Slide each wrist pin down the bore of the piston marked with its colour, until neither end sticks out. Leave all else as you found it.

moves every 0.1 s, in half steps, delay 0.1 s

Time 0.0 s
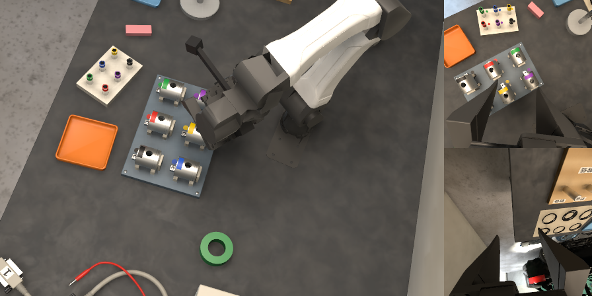C564 R571773583463593494491490401075 L529773409476592532582501558075

hold
L492502497496506501500
L484504492487512502493
L475506492480522502500
L468510493472532503494
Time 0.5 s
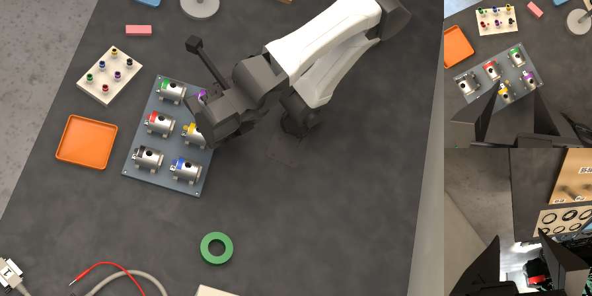C564 R571773583463593494491490401075 L528774410479592532585501553062

L460508495467540504500
L456508500465546505495
L455508501465548505500
L456510504466548505494
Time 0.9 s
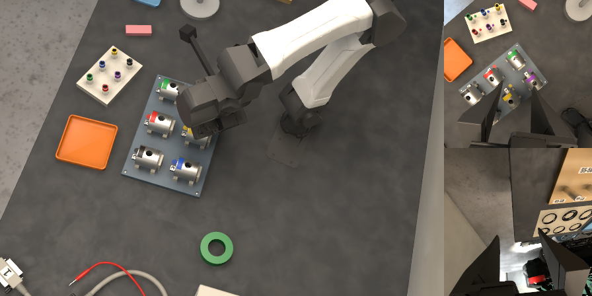C564 R571773583463593494491490401075 L524775413484596525594507533051

L458510505466548505500
L458510505468550508495
L456508506468550508500
L453508507470550509494
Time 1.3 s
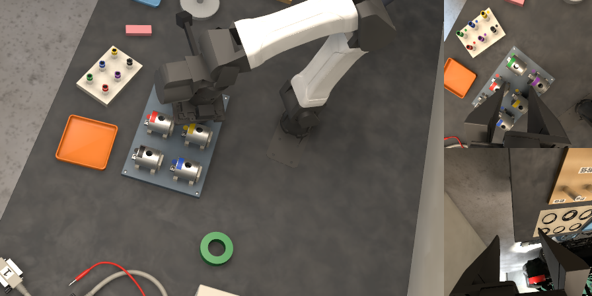C564 R571773583463593494491490401075 L520777416488598518599510513046

L452508509470550509500
L451510508470550509494
L452510509470550509500
L452510509470552509495
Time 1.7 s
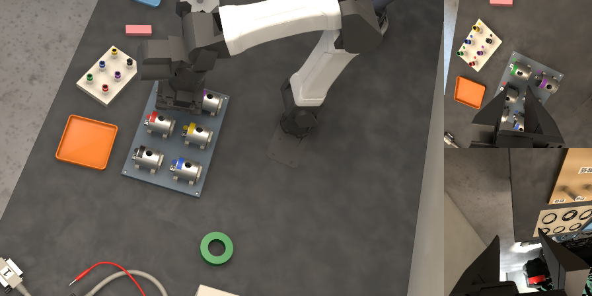C564 R571773583463593494491490401075 L516778419490599510599512489034

L452508511470552509500
L452508511471552509497
L450508510471552509500
L448506510471550509500
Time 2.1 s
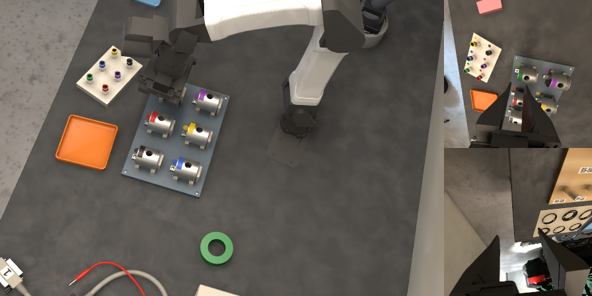C564 R571773583463593494491490401075 L511780423489599501592511462026

L448506510471550509500
L447506512471552509500
L447506513471552509500
L448508516471552509500
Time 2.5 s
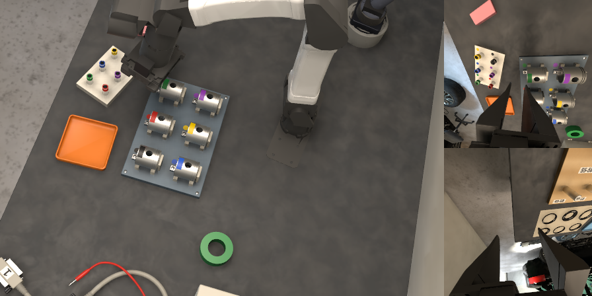C564 R571773583463593494491490401075 L506780426486599493580507441026

L448508516471552509500
L447508518471552511500
L439512523471550511500
L430518533473546512500
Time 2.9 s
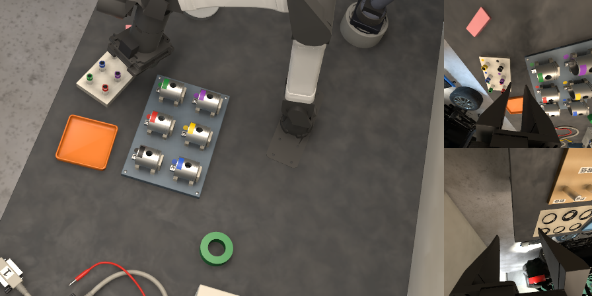C564 R571773583463593494491490401075 L502781430482597487567503425026

L425524540479534512500
L428530543486518510500
L444526534493506508500
L459518522
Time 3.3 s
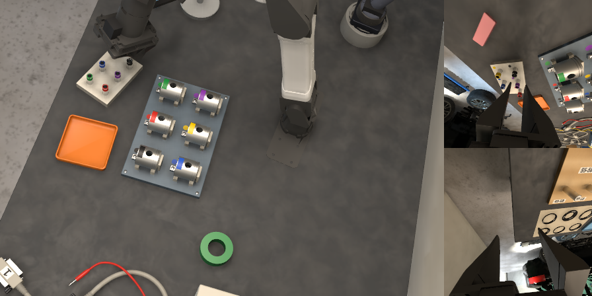C564 R571773583463593494491490401075 L494785436478596483556499417026

L473510512498498506500
hold
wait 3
L485524499500502500500
L490546492503504497500
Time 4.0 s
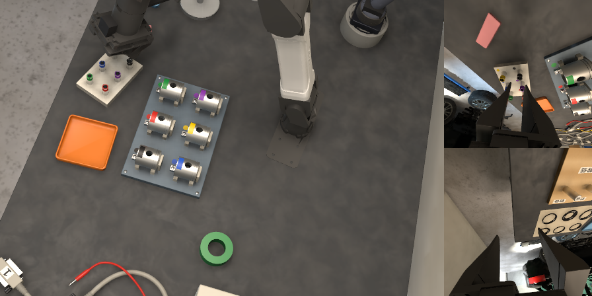C564 R571773583463593494491490401075 L493786437478596483556499417026

L491562490
L496574492
L502576494502502494500
L503568499
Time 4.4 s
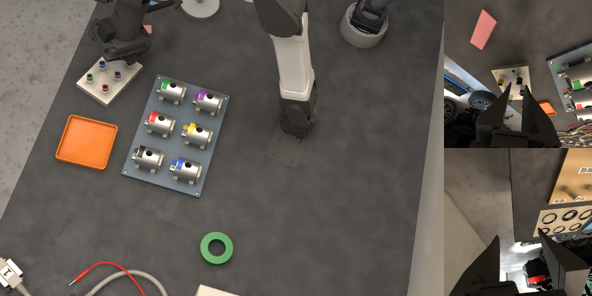C564 R571773583463593494491490401075 L493793436479596483555498417026

L502552501503502497500
L504538499503502497500
L504528501
L504524501502502494500
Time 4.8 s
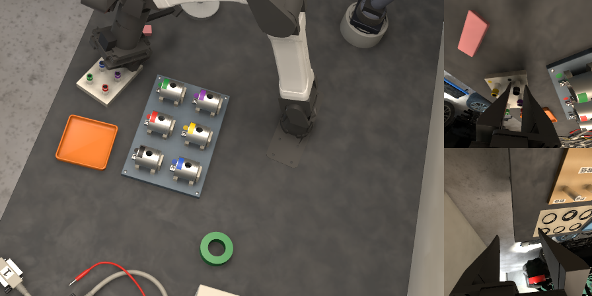C564 R571773583463593494491490401075 L494797435479596483555498417026

hold
hold
L504520501502502494474
hold
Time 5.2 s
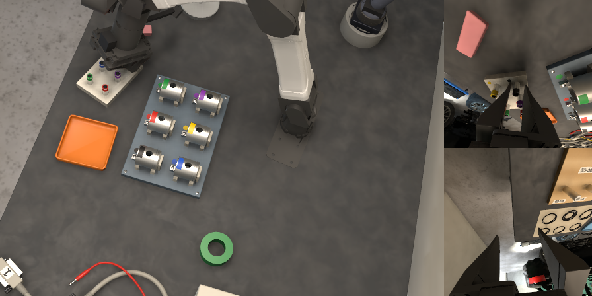C564 R571773583463593494491490401075 L494797435479596483555497417024

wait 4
L509486499501502496500
L511454498
L519422494501506496500
L523394489502512494500
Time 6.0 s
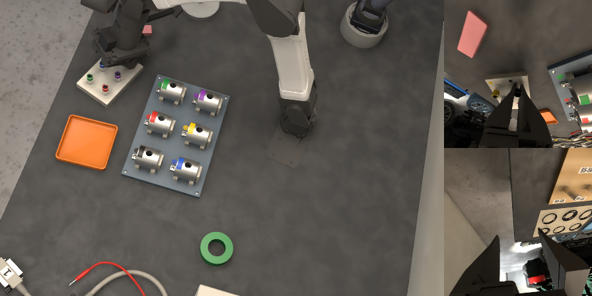C564 R571773583463593494491490401075 L494797436480597483555497417011

L525388470504526495500
L528396448506540494500
L532422424508552490500
L540446408506560487500
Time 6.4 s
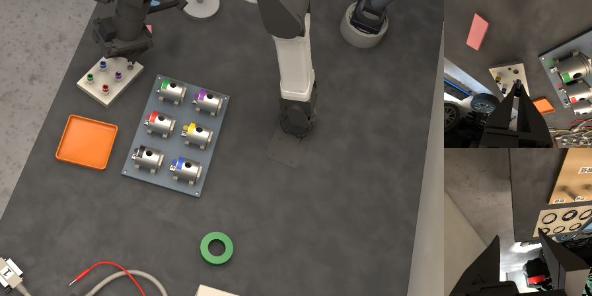C564 R571773583463593494491490401075 L495784432480597486548497412011

L541464404507566486500
L540472402506572487500
L546478397506574487500
L550484392507576486500
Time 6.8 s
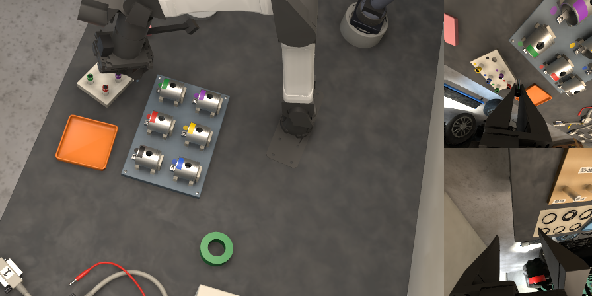C564 R571773583463593494491490401075 L498780416482598491526496403011

L549492388508576482500
L543496386510576482500
L538498384510576482500
L530502388510572484500
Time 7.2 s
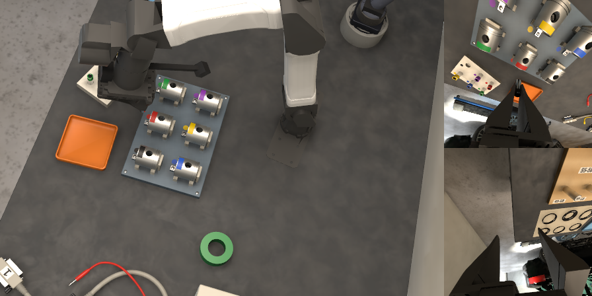C564 R571773583463593494491490401075 L503780398487599497498497400011

L517518408508558488500
L507536437507540492500
L505538468506524494500
L503530491506510496500
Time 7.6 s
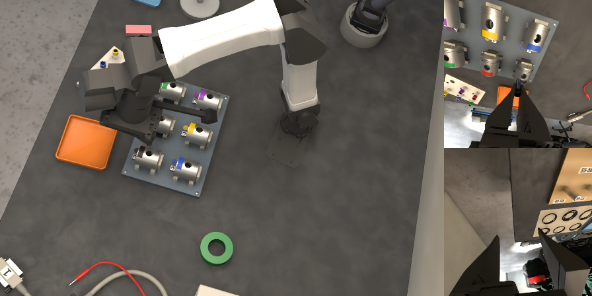C564 R571773583463593494491490401075 L506781384492600500476498403011

hold
L501520504
hold
hold
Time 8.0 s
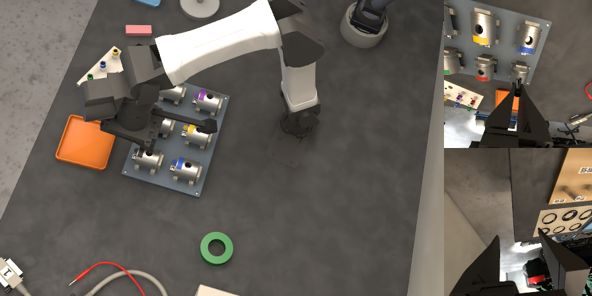C564 R571773583463593494491490401075 L507782383493600501474499403011

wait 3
L495512496501502504500
L492508491498500512500
L492510493497502514500
L492510497499502515500
L489504501501502515500
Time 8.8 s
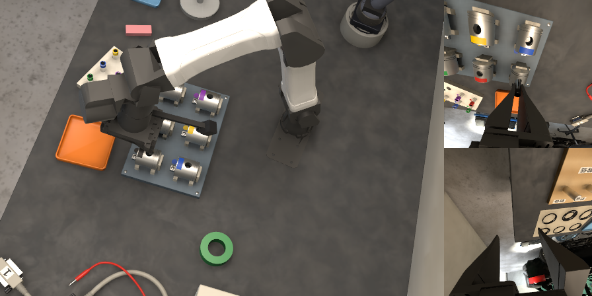C564 R571773583463593494491490401075 L507784382493600500474498403011

L487502502502502518500
L471504505504504525500
L458504505507504534500
L475506504509504535500
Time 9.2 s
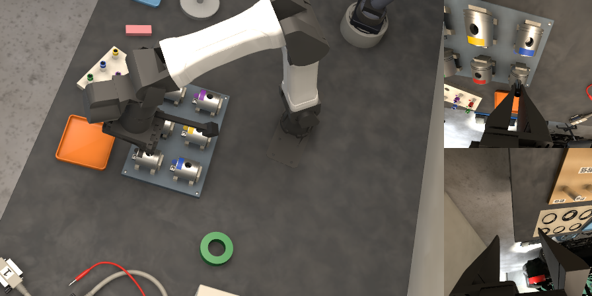C564 R571773583463593494491490401075 L506785382488599500474496404011

L497504503511502536500
L499504504
L499502504
hold
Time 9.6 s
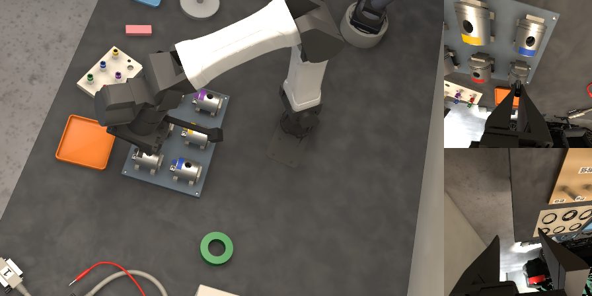C564 R571773583463593494491490401075 L506786382475597503475497403011

hold
L499494504502504507514
hold
L499494504502502507500
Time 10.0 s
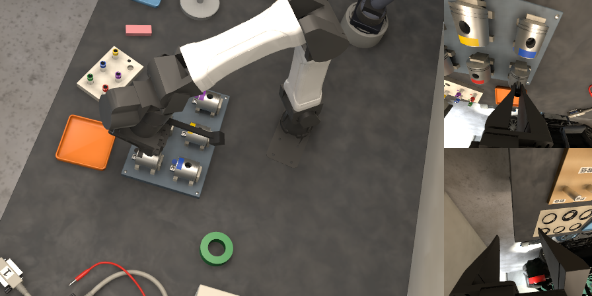C564 R571773583463593494491490401075 L506786382475597504474497403025

hold
L497490503
L500470513499496502500
L500454525496490499500
L487460555498484495500
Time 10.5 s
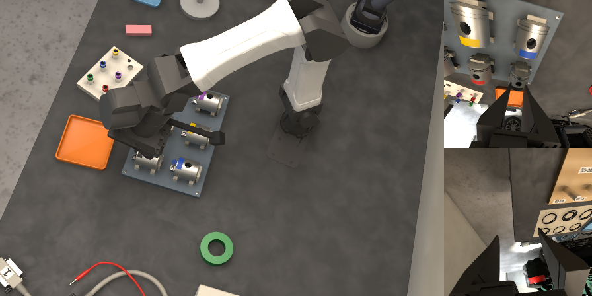C564 R571773583463593494491490401075 L507786384476597504475498403025

L470472583496478492500
L454486609496478492500
L451496625497476490500
L447506630498476489500
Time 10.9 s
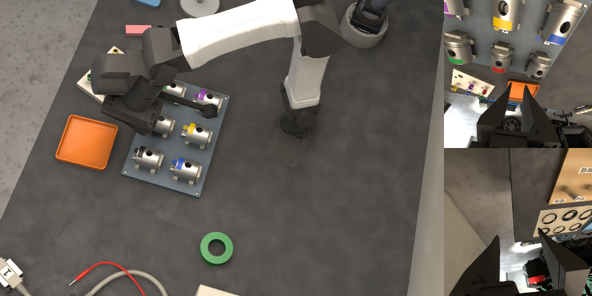C564 R571773583463593493491490401075 L500782398476597503478497402025

L445510629497476490500
L435518628497478497500
L428526623497482503500
L438536601497488503500
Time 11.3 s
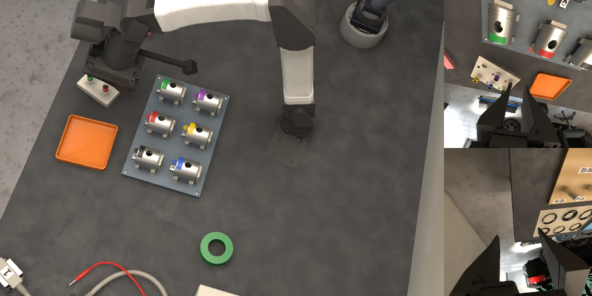C564 R571773583463593493491490401075 L490785422478598502482498402025

L451540570497492503500
L464530536496494505500
L474516514496498505500
L478504503496498505500
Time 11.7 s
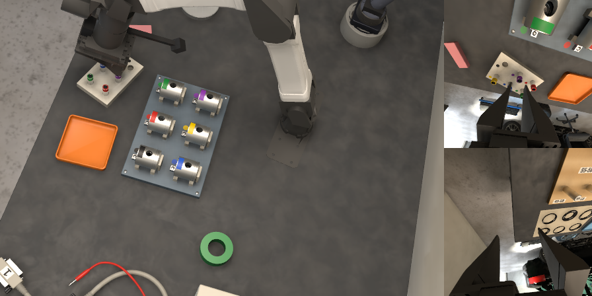C564 R571773583463593494491490401075 L488789428479598502482498402025

hold
hold
hold
hold
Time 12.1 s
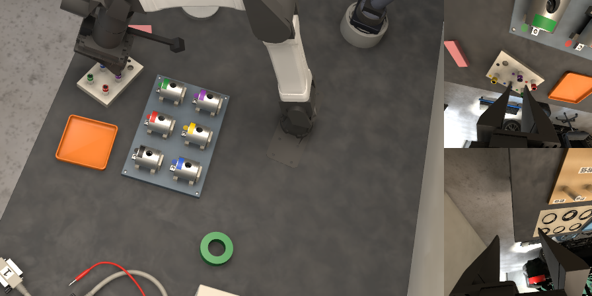C564 R571773583463593494491490401075 L488788429479598502482498402025

L482524490496500505500
L482544483494502504500
L487560483
L499572485494502500500
L507564486493502496500
